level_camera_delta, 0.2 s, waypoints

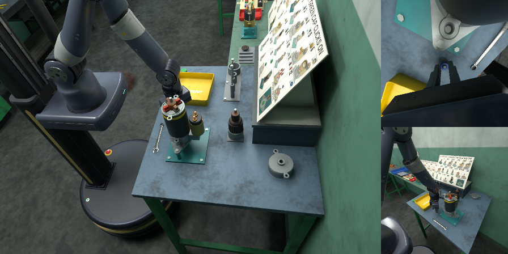R -154 770 703, -1 100 0, -81 -1 -58, 21. Base. Camera 793, -11 76 64, 99 14 0

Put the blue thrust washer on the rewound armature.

R500477501498501500495 B500500500
